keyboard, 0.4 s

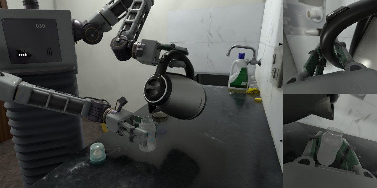R 13 295 548, 81 13 -57, -57 1 -82, 52. L 133 68 652, 90 13 -41, -26 92 -28, 32. Camera 377, -1 29 96, 100 3 0

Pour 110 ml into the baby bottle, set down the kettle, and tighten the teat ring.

R> x10 L> x10
